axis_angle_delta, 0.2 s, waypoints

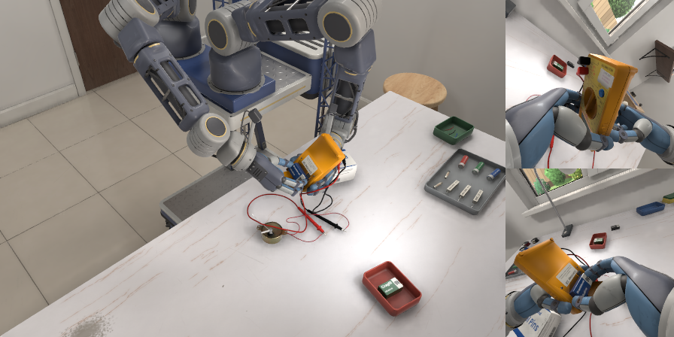R 343 494 132, -87 12 -47, 28 91 -30, 39, tips 12 16 104, 19 68 105, 4 68 105, -9 37 47. L 321 502 125, 98 -21 5, -21 -93 28, 67, tips 12 -2 104, 18 -84 106, 3 -78 105, -11 -78 103. Camera 914 975 791, -51 -56 -66, -73 68 -1

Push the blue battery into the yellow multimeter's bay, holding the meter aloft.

right position: -0.4 0.0 -0.1; rotation: -0.61 -0.38 0.70 0.6; gripper: 3.7; thumb: 0.0 -0.1 0.0; index: 0.0 0.1 0.0; middle: 0.0 0.1 0.0; ring: 0.0 0.0 0.0
left position: 0.2 0.0 0.0; rotation: -0.88 0.47 -0.07 0.2; gripper: 5.2; thumb: 0.2 -3.7 -0.6; index: 0.0 1.2 0.2; middle: 0.0 1.2 0.0; ring: 0.0 0.6 0.0
